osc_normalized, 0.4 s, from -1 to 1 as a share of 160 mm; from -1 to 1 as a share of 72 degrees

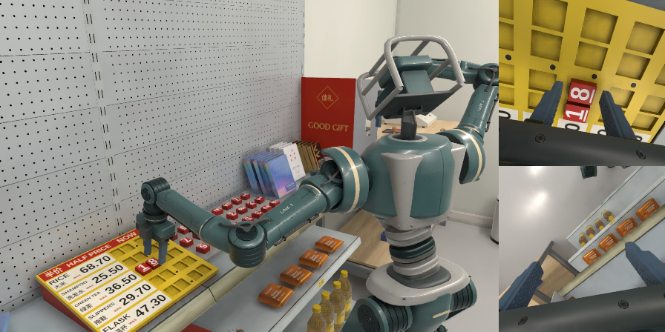R 347 -230 1262, 0 0 -100, 0 100 0, 110. L 237 694 995, 16 9 -98, -84 -51 -18, 50. Base. Camera -777 798 1561, 89 -35 -30, -38 -92 -4

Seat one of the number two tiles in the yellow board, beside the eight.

[0.000, 0.000, 0.000, 0.000, 0.000, 0.000, -1.00, 0.407, -0.545, 0.091, -0.014, 0.020, -0.012, 0.10, 0.000, 0.000, 0.000]
